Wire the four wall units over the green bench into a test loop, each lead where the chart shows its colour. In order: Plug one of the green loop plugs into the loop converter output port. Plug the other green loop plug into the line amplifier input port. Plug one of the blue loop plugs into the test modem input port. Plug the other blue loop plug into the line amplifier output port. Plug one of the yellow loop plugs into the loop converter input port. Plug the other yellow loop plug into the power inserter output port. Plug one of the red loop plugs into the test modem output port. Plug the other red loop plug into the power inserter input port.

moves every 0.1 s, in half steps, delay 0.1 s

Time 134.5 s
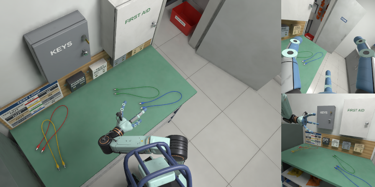C562 R535800374560511580580499440142t500418647i571541647m429541647e578763316

hold
B503498500
B510492500
B519484500
B528477500
B534472500
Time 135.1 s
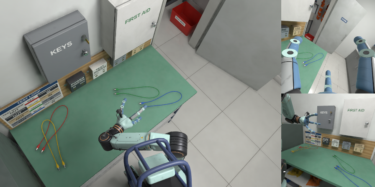C562 R535800386560511580580499440142t500418647i571541647m429541647e578763325

B538469500
B539468500
B537470501
B533473501
B527478500
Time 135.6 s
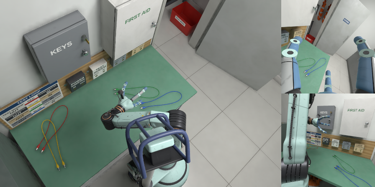C562 R535800411559511580580499440142t500418647i571541647m429541647e579763351

B518485500
B509493500
hold
hold
hold
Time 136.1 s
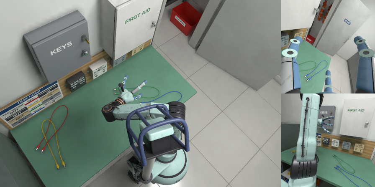C562 R536800416560511580580499440142t500418647i571541647m429541647e579763358

hold
hold
hold
hold
R500498500500494504500t500508500i493496500m507496500
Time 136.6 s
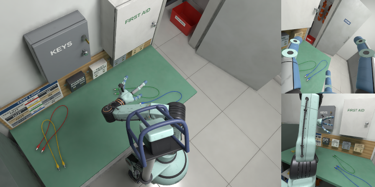C562 R536800416559511580580499440142t500418647i571541647m429541647e579763358

R502498500498488508500t500512500i490494500m510494500
R504496498498482510500t500511500i490494500m510494500
R504496498497476514500t500509499i491495499m509495499
R504498500497472516500t500506500i491495500m509495500
R504502502497470518500t500505500i490495500m510495500
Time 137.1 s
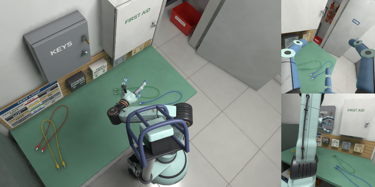C562 R536800417542518589589507456115t500434647i556532647m444532647e592762356

R504506504497468520500t500505500i490494500m510494500
R504508508495466520500t500507500i490494500m510494500
R504514512495466518500t500508500i490494500m510494500
R503524518495466516500t500508500i490494500m510494500
R499542530495466514500t500508500i490494500m510494500
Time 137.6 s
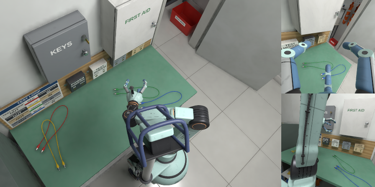C562 R536804420510526596596522484086t500443647i542524647m458524647e613764354

R500560540490466510500t500508500i490494500m510494500
R498576548486472505500t500509500i489494500m511494500
R494584552484476499500t500511500i489494500m511494500
R490590556480480497500t500512500i489494500m511494500
R492590558476484497500t500512500i490494500m510494500
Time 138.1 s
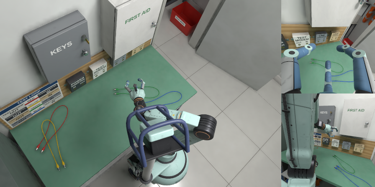C562 R533824433486538591597524505053t500458647i527516647m473516647e613764341

R492590558474486497500t500512500i495497500m505497500
R492590558472488499500t500513500i496497500m504497500
R490592558470488501500t500512500
R490592558468488503500t500507497i488493495m512493495
R490592556466488505500t500504500i499500500m501500500
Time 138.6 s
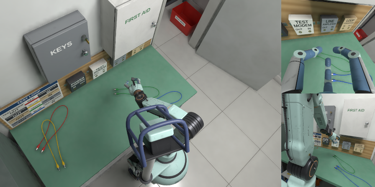C562 R530850448476561576596526510028t500476646i519510646m481510646e592761347

R490588556466488509500i501501500m499501500
R490584554466488511500
R492584550467488513500
R490578546469486515500
R490574544471486519500
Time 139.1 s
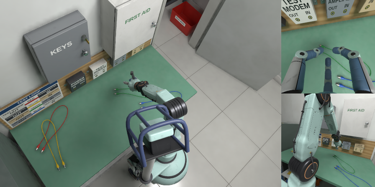C562 R527874460461577549591539511029t500477647i519511646m481511646e577766371

R492566540473486519500
R491564536473486519500
R491560530473486521500
R489558526475484523500
R489554522475484523500
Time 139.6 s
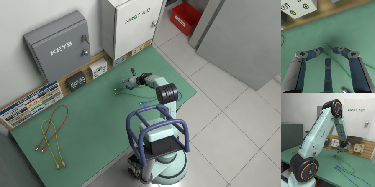C562 R524891469441578522581558510029t500477647i520511646m480511646e573779397

R491550520477482523500
R491542514479482521500
R490538512481484521500
R490528506485486517500
R494520502488488512500
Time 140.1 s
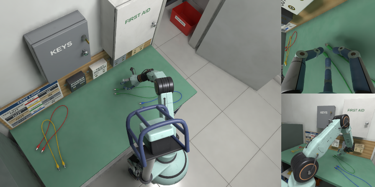C562 R520902472426567497567574509029t500477647i520511646m480511646e574795416

R496512502492492510500
R496508502494494506500
hold
R498502500498498502500
hold
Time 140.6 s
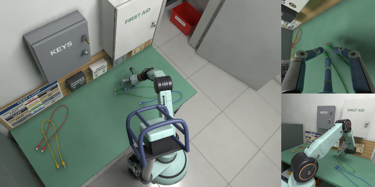C562 R519904472423563490563578508029t500477647i520511646m480511646e575800420

hold
hold
R488506496500498500500
R474512493500496500500
R466516491500492500500
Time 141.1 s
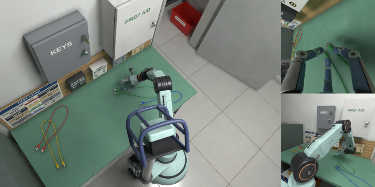C562 R517905471423563488562578509029t500477647i520511646m480511646e573801421

R468520493502490500500
R474526495500492500500
R482528495500496500500
R490526496
R496526498
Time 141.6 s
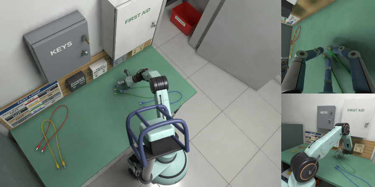C562 R511912469424563484562578513029t500477647i520511646m480511646e569807423

R498526500
R500530500
R500526500
R500528500t500506500i497501501m504501501
R496524500
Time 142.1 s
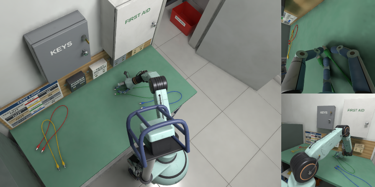C562 R511917469424563484561578513024t500478647i519503644m481502644e569811426

R494520498t500506500i496506503
Rt500501500i497507503m500510503
Ri496507503
Ri495507502
Ri495507502
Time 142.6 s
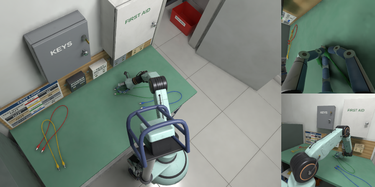C562 R511918469424563484561578513017t500481647i514499645m484499644e569811426

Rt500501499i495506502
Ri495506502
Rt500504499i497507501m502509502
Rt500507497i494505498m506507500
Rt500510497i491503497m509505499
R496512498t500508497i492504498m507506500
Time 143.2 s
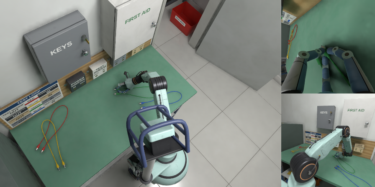C562 R511918469424563484561578513014t500482647i511498644m484499643e569811426

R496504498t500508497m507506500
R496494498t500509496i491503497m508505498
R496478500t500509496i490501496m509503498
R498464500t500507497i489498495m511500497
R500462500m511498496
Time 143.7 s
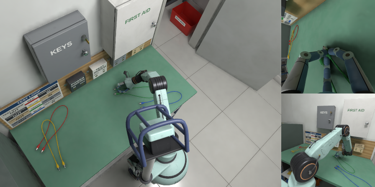C562 R510913469424563484562578513005t500490643i508502645m487505645e569808424

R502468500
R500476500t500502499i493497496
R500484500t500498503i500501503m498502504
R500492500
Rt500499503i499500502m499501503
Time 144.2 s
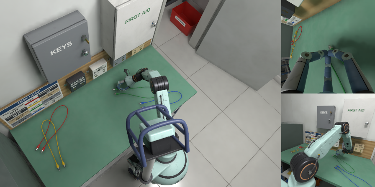C562 R510907469424563484562578513003t500490645i507503646m491505646e570804422

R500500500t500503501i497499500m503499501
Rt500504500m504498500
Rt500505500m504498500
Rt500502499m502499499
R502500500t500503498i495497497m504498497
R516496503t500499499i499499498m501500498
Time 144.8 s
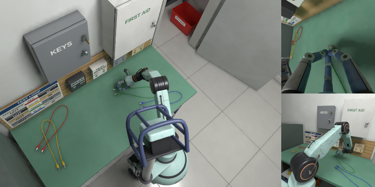C562 R510907469424563484562578513000t500492647i506504647m492504647e570804422

R534492507t500492500i507504499m494504499
R544488510t500487500i513507500m489506500
R546488510t500488500i513507500m489506500
R536492507m492504501
R524496505t500497500
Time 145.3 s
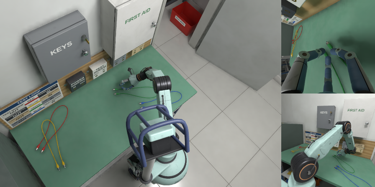C562 R520905471424563484562578513023t500479647i517510646m483510646e575802422

R512498504
R506498502
hold
hold
hold
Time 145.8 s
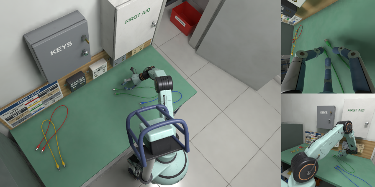C562 R523904472424563484562578513028t500478647i520511646m481511647e576802422

R484504497500502498500
R466508493
R456510492500504496500
R454514492502506494500
R460520494502506494500
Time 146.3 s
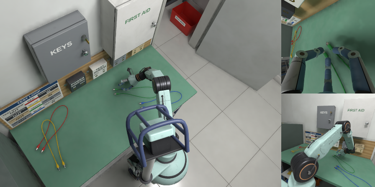C562 R514907470425565487564576511028t500478647i520511646m481511647e571802421

R468526493500506496500
R480528497
R492530498
R498530500502500500500
R500530500
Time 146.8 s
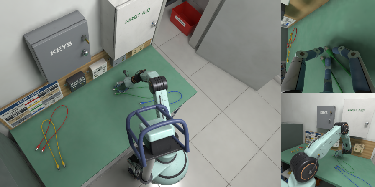C562 R509914470426567489566574510028t500478647i520511646m481511647e568806422

R500526500
R500526500m500503501
Rt500505500i497503502m505503501
hold
Rt500505500i497506503m505506502
